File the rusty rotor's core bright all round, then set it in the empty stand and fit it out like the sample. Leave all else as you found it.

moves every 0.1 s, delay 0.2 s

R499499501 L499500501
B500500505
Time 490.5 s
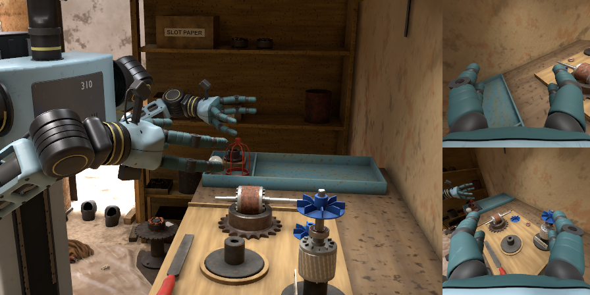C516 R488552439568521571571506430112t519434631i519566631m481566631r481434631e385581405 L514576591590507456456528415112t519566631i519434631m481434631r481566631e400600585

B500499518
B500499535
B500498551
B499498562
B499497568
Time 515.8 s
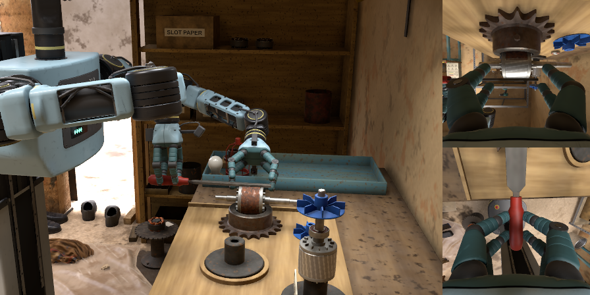C516 R471601531504598482491482402015t519484630i519516630m481517630r481483630e470538465 L519604538491545411600501490081t519548631i519451631m481452632r481548631e462564630

R541503482528500499500 L499494495511501499500
R535503484528500498500 L499494496511500499500
R505502491518501498500 L499494496511500499500
R472500500505501498500 L499494496510500498500
R446499508495500502500 L499494496510501499500
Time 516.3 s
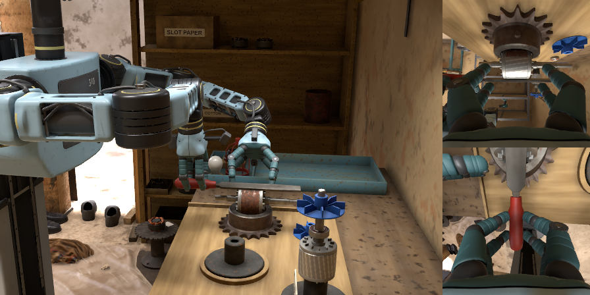C516 R486602525509598518491519402015t519484630i519515630m481517630r481483630e467544440 L519603536492559420600501491081t519548631i519451631m481452632r481548631e464560629

R442498510493499505500 L498494497510501499500
R470500503501499506500 L498494496511500499500e510488493
R504502494512499504500 L498495495511500498500
R529504487521499502500 L499495493511500498500
R539505484525499500500 L499495493511500499500
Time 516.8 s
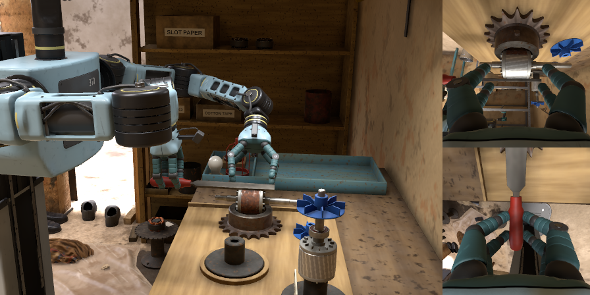C516 R471602528508598518491519402015t519484630i519516630m481517630r481483630e467544441 L518601535492571430600501490081t519548631i519451631m481452632r481548631e468556627

R541507484528500499500 L499495494511500499500
R536507486528500498500 L499495495510500499500
R506503492517502496500e478516470 L499495495510500499500
R472499500503503495500e492499488 L499496495510500499500
R446494507492503496500e507487508 L498496496511500499500
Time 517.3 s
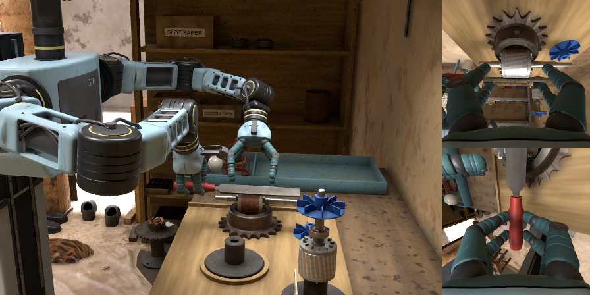C516 R485603522512585552492553415015t519484630i519516630m481517630r481483630e457555421 L518599533493581442600501490081t519548631i519451631m481452632r481548631e472552623

R440491509488502498500e515484521 L498496496510500498500
R456493506490501499500 L498497497507500499500
R477496502
hold
hold
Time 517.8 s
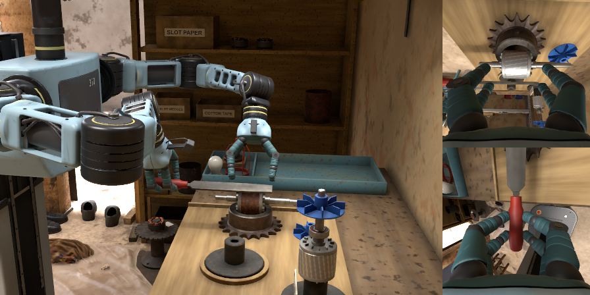C516 R466601524518589541491543410015t519484630i519516630m481517630r481483630e460550425 L518598532494588452600501490081t519548631i519451631m481452632r481548631e475550619

hold
R499501502501497505500 L498498498504500499500
R501505504503495508500 L498497496507501499500
R513507499511495507500 L498497494510501499500
R526507492519497502500 L499497493510500499500
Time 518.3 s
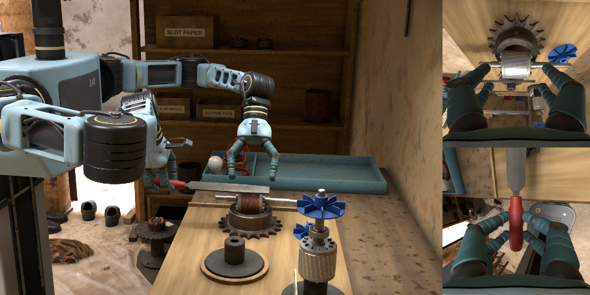C516 R466602525512590542491543410015t519484630i519516630m481517630r481483630e460551425 L518598531495589455599501490081t519548631i519451631m481452632r481548631e476549618

R537508488524498499500 L498497493511500499500
R540509487526499498500t499531483r500549453 L498497493511500499500
R541510488528499498500 L499498494511500499500
R536510490527500498500 L499498495510500498500
R507507495517501498500 L499498496510500498500
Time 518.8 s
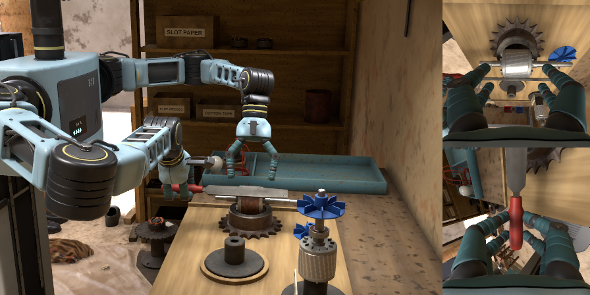C516 R480604521512572569494570429015t518484630i519516630m481517630r481483631e448561412 L518597528496595470599501490081t519548631i519451631m481452632r481548631e481545611

R473502502504502499500 L499498496511500498500
R446498509495499501500e495495495 L498498495511500499500
R441496512493497503500e501495499 L498497495510500499500
R468499507500495503500 L497498495510500499500
R501504500510496502500 L499499495510500498500
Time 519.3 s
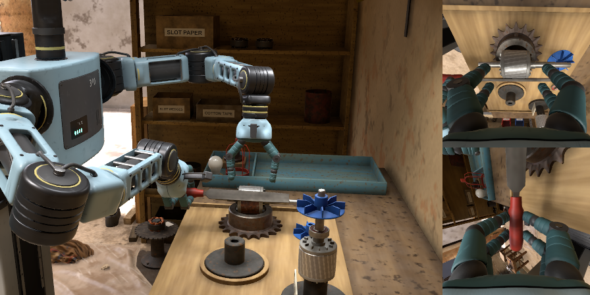C516 R472605521515564575494576436015t518484630i519516630m481517630r481483630e441564407 L518596526497599486600501490081t519548631i519451631m481452632r481548631e485542603

R528507495518497500500 L499499494511500498500
R539509493523498499500 L499500493511500499500
R542510494525498498500 L499500494511501499500
R537510495525499497500 L499500495510500499500
R509506499516501498500 L498500495510500498500
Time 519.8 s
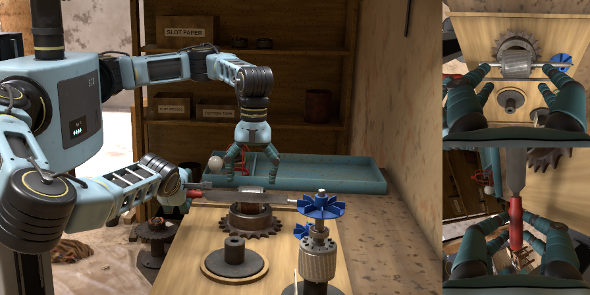C516 R480607519514545588496589455015t518484630i519516630m481517630r481483631e436569406 L517596524499600502599501490081t519548631i519451631m481452632r481548631e487539593

R477501504504502499500 L498500495510500499500
R452496509495499501500 L498500495510501499500
R447494510493496502500 L497500495510500499500
R472497507500495501500 L497501495510500498500
R502502503508495500500 L498501495511500498500
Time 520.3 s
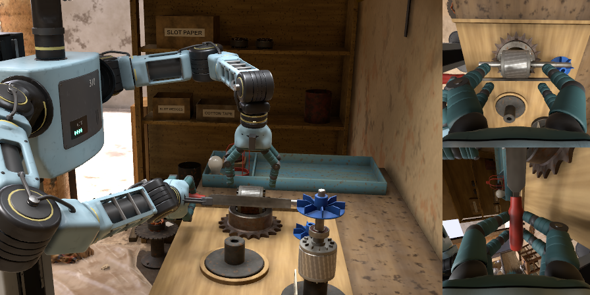C516 R474608519517537591496593463015t518484630i519516630m481517630r481483630e431570403 L517596521500599517599502490081t519548631i519451631m481452632r481548631e489538583

R525506500515496499500 L499501495511500498500
R534507498519497498500 L500502495511500499500
R536507498522498498500 L499502496510500499500
R534507499523499497500 L498503496510501499500
R523505498517503498500 L498508499510501498500
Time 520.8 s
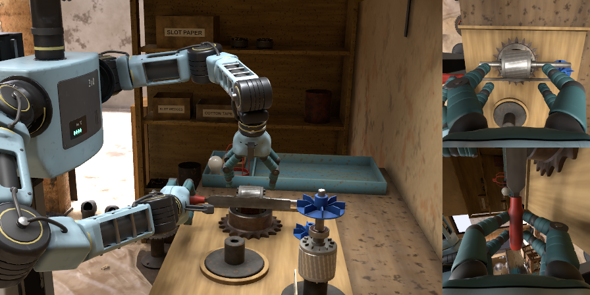C516 R481610518515519597498598481015t518484630i519516630m481517630r481483631e425584408 L517597519502594533600501490081t519548631i519451631m481452632r481548631e489537572

R510502496509506498500 L499514502510500498500
R497500491503505499500 L499518505510500498500e497503480
R490498488 L499520507510500499500e496501482
R487499487500500500500 L499519508e498501488
R488498490 L500517508
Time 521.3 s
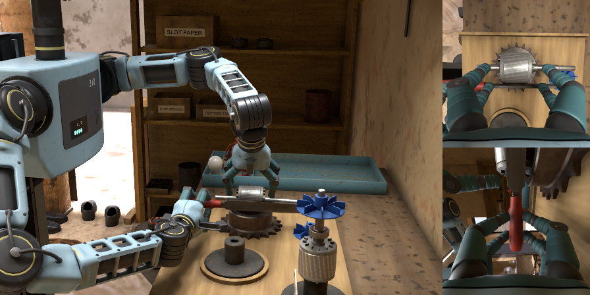C516 R486611515522504597499600496015t518485630i519516630m481517630r481483630e418592412 L517603520504588547600501490081t519548631i519451631m481452632r481548631e488538564

R492499495 L500512508
hold
hold
hold
hold
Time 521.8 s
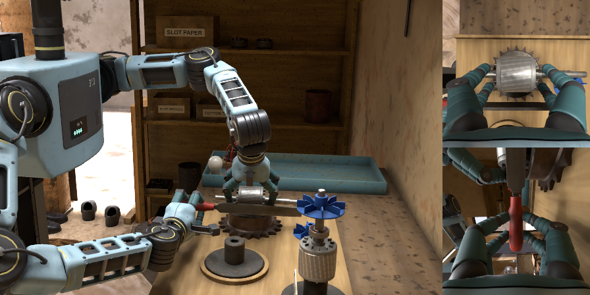C516 R484611512522504598499600496015t518485630i519516630m481517630r481483630e415591410 L517608522504587549599501490081t519548631i519451631m481452632r481548631e488539564

hold
hold
R500499502 L500499502
Rt501531483i499454463
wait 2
R499500501501500499500 L498500502t500494501i500504500m500504500r500496500
R499501501 L498501502500500499500
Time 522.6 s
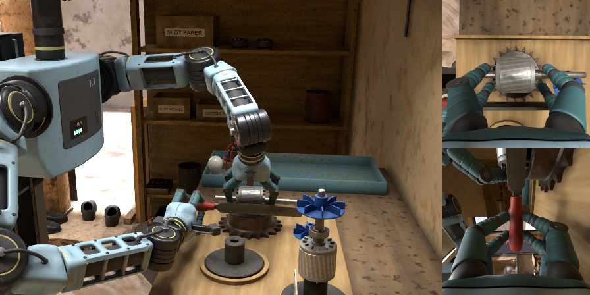C516 R484611512522504598499600496015t519485630i519516630m481517630r481483630e415591410 L517608522504587549599501490081t519548631i519451631m481452632r481548631e488539564

R499501501502500499500 Lt500494500i500504500r500495500
Lt500496500i500504500m500504500r500495500
Lt500496500i500504500m500504500r500495500
Lt500495500i500504500r500495500
Li500504500m500504500r500495500
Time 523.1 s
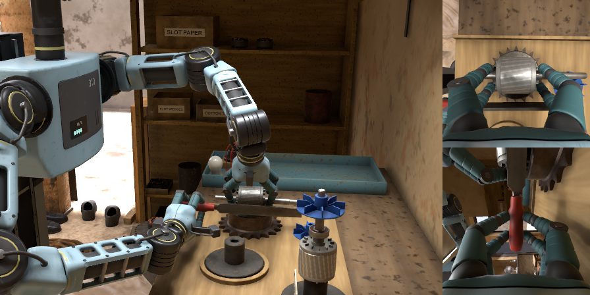C516 R484611512522502598500600498015t519485630i519516630m481517630r481483630e415592411 L517608523504587549600501490070t519542631i519456631m481456631r481543631e488539564

Lt500501500i500505500m500504500r500495500
Lt500493499i500510499m500510499r500490499
R498498501498500499500 L498499501499500500500t500476495i500535492m500535492r500465491
R498495501492500500500 L499495502493500501500t500461487i500554478m500554478r500446476
R498490502485500501500 L499492504486500502500t500458484i500559471m500559471r500441469
R498486503479500502500 L499490505479500502500
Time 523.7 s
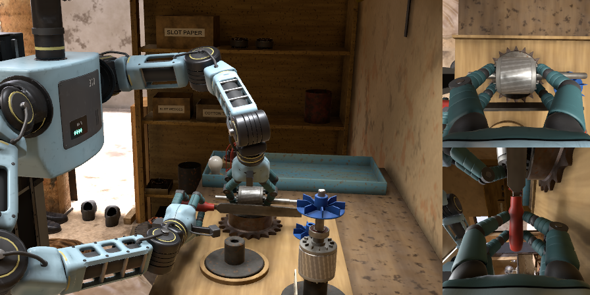C516 R484611512521504598500600495015t519485630i519516630m481517630r481483630e415591410 L517608523504588548599501490061t519538631i519460631m481460631r481538631e488539565

R497483505475500502500 L499489506474500502500i500559470m500559470
R495481506473501502500 L499490507471499503500
R493480507471501502500e545433493 L499492508469499503500
R492479509468501502500 L500493508467500504500
R492480512466501503500 L500494508465500504500
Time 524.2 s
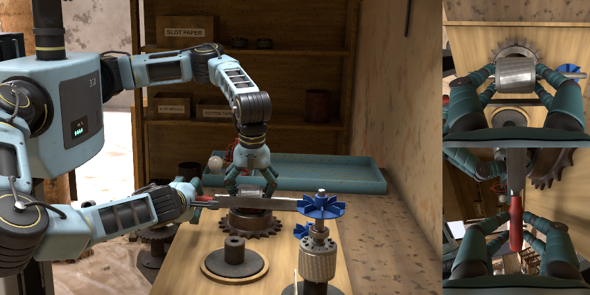C516 R482606514521539590496592461015t519485630i519516630m481517630r481483630e430567402 L517607524500599512599501490060t519537630i519460631m481460631r481537631e488539588

R492481514464502502500 L500494508463500504500
R490482517463502502500 L500496509463500504500
R487483519463501502500e559461551 L500497509463500504500
R485485521464501503500e556459561 L500498508463500504500
R483488521466500503500e548459569 L500499508464499503500
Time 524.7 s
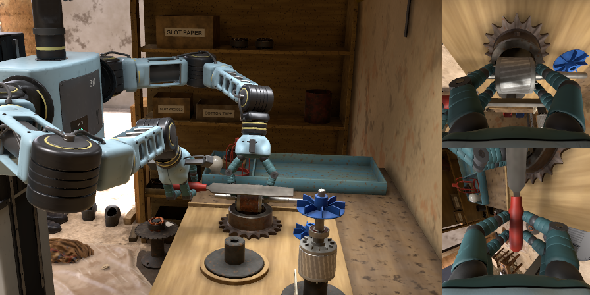C516 R478600520519580557492559420015t519485630i519516630m481517630r481483630e451550414 L517607526494591460599501489060t519537630i519460631m481460631r481537631e480548613

R482490522467500503500m500453457r500548452 L500499507466499503500
R480492521469500503500 L500502506468499503500
R479494520471500503500 L501504505470500503500
R480496518475500503500 L501506504473500502500
R483497515478500502500 L501505502477499502500
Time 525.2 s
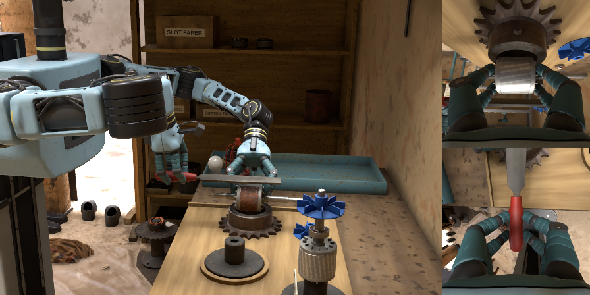C516 R471597528515598513490515402015t519485630i519516630m481517630r481483630e467535445 L518608528490561421599501489060t519537630i519460631m481460631r481537631e469560624

R488498510486500501500 L500503501485499501500
L499498501
hold
R498499499
hold
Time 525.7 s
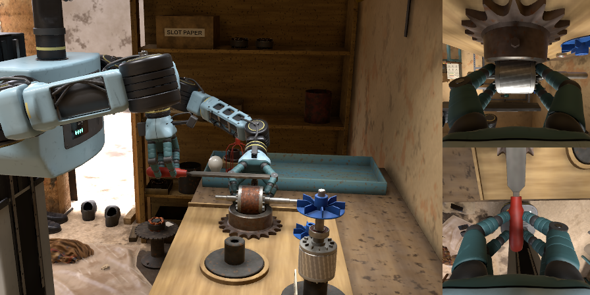C516 R467596531513599493490494401015t519485630i519516630m481517630r481483630e469532460 L518610528490543410599500489060t519537630i519460631m481460631r481537631e466567625

hold
L498497500
R497498499
R497498498
hold
hold
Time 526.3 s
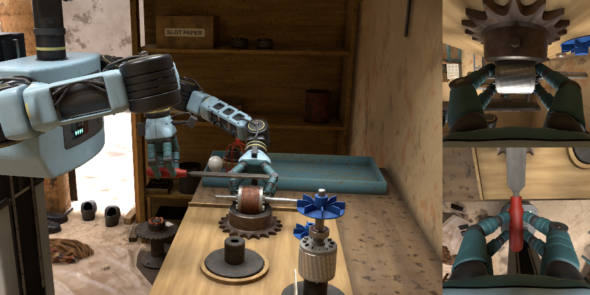C516 R467596531513599493490494401015t519485630i519516630m481517630r481483630e469532460 L518610528490543410599500489060t519537630i519460631m481460631r481537631e466567625

hold
R498499499498499500500 L498498500t499469491i500549482m500548482r500453481
R499500499496498500500 Lt500489499i500518498m500518498r500482497
R499502500493498501500 L499497501t500501500i500499500m500499500r500501500
R499504502493499500500 Lt500503500i500497500m500497500r500503500
R498504502494499500500 Lt500505500i500495500m500495500r500505500
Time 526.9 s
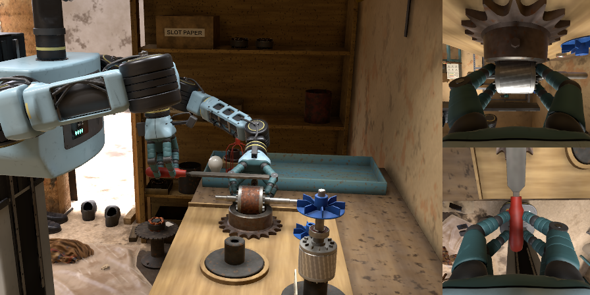C516 R467596531513599491491492401015t519485630i519516630m481517630r481483630e469532462 L518610528490543410599500489062t519538630i519459631m481459631r481538631e466567625

L498499501t500511500i500491500m500491500r500511500
hold
Lt499506501i500497500m500497500r500506500
Lt499501501
hold
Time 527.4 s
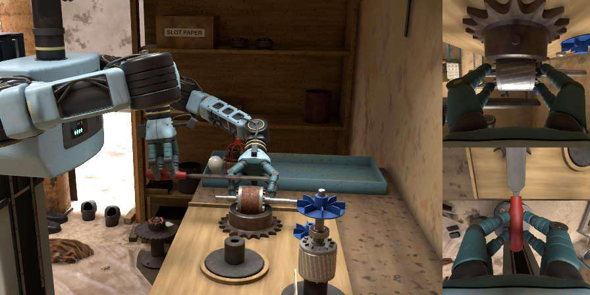C516 R467598531512598484492485401015t519485630i519516630m481517630r481483630e469532465 L518609529490542410599500489082t519548630i519450631m481450631r481548631e466567625

Lt500499500
L498499499
R500498499 L498499498
hold
hold
R499499499
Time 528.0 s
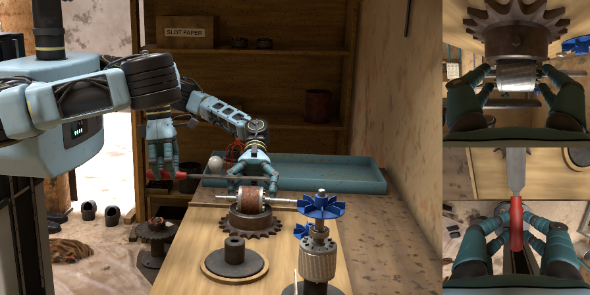C516 R467598531512598484492485401015t519485630i519516630m481517630r481483630e469532465 L518609529490542410599500489081t519548631i519451631m481451631r481548631e466567625

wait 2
R499502501496501500500 L500495508
R499506502492502501500 L501491517500499500500
R499509503491502503500 L502488524
R499510502493501504500 L501488524
R499508500497501506500 L501491517
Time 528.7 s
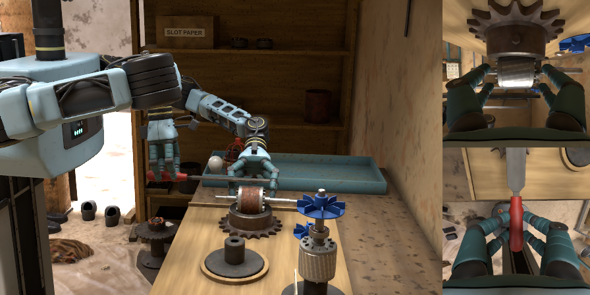C516 R467600532510597477491478403015t519485630i519516630m481517630r481483630e468533470 L518607533491542410599500490081t519548631i519451631m481451631r481548631e464565628

R502505497500501507500 L500494508
R514501493508501505500 L500496501503500500500
R527500488515501502500 L499495498507500500500
R537501485522501500500 L499494496510501499500
R540501482526501499500 L499494495511501499500
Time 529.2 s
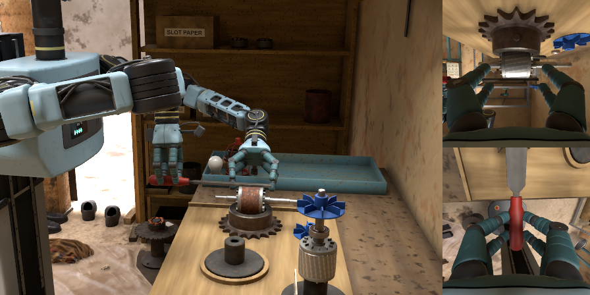C516 R471602531505598481491482402015t519485630i519516630m481517630r481483630e469535466 L519605538491545411599500490081t519548631i519451631m481451631r481548631e463563630

R541502482529500499500 L499494495511500499500
R535503483528500498500 L499494496510500499500
R506502491517500498500 L499494496510500499500e506489497
R471500500504501498500 L499494496510500499500e507489496
R446499509495500502500 L499494496511500498500e508488495
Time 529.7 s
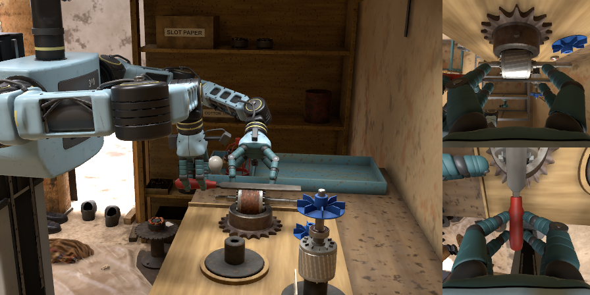C516 R486602525510598518491519402015t519485630i519516630m481517630r481483630e467541441 L519603536491558419599501490081t519548631i519451631m481451631r481548631e465559629

R442499511493500505500 L498494497511500498500
R470500503502499505500 L498494496511500498500
R504502494512499503500 L498495495511500499500
R529503487521499502500 L499495493511500499500
R539505484525499500500 L499495493511500499500
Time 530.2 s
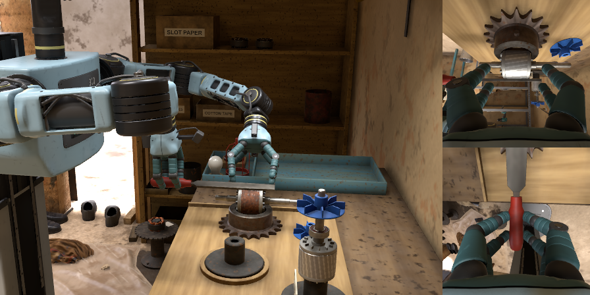C516 R471602528509598518491519402015t519485630i519516630m481517630r481483630e467540441 L518601535493571430599500490081t519548631i519451631m481451631r481548631e468555627

R542506484528499499500 L499495494510500499500
R536507485528500498500t499530483r500548451 L499495495510500499500
R506504492517502496500 L499496496510500499500
R472499500503503495500 L498496495511501499500
R445494507492503496500 L498496495511501498500
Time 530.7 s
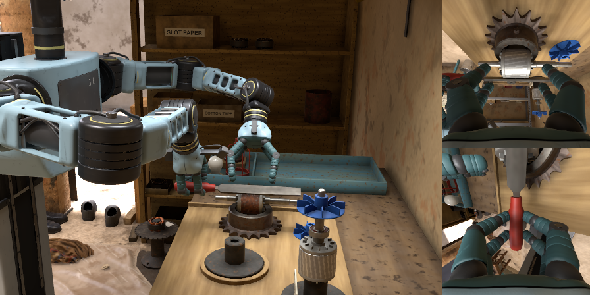C516 R485603522513585551492553415015t518485630i519516630m481517630r481483630e457552421 L518599533493581442599501490081t519548631i519451631m481451631r481548631e472551623

R439491510488502498500e516481521 L498495496510500498500
R456493507491501499500 L498497497507500499500
R477496503495500500500
R493498499
hold
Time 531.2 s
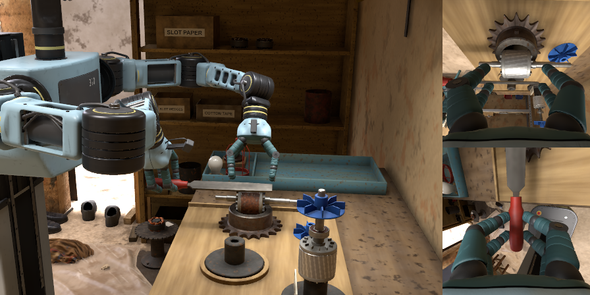C516 R466601525519589541491543410015t518485630i519516630m481517630r481483630e461547426 L518598532494588452599501490081t519548631i519451631m481451631r481548631e476549619

hold
R499502503500498505500 L498498498503500499500
R502505504502496508500 L498497496507500499500
R513507500510496507500 L498497494510500499500
R527507492518498502500 L498497494511500499500
